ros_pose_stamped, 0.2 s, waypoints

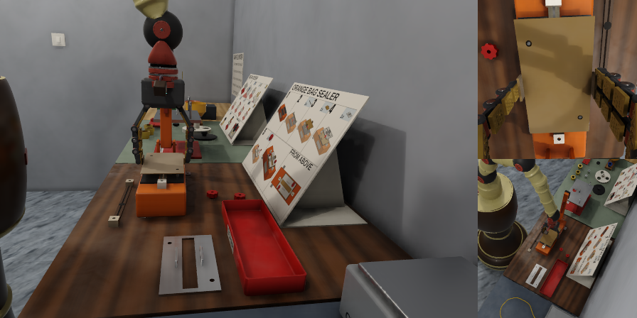R 481 -179 93, -1 1 -100, -94 35 1, 97. Base. Camera 242 -908 312, 50 82 -28, 86 -51 5
pose: {position: {x: 0.4813, y: -0.1789, z: 0.0928}, orientation: {x: 0.570, y: -0.822, z: -0.006, w: 0.002}}
gripper: {position: 0.0972}
base: {forward: 0.0000, left: 0.0000, turn_left: 0.000}

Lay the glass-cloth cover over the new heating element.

pose: {position: {x: 0.4811, y: -0.1792, z: 0.0829}, orientation: {x: 0.565, y: -0.825, z: -0.002, w: 0.000}}
gripper: {position: 0.0922}
base: {forward: -0.0002, left: 0.0002, turn_left: 0.000}
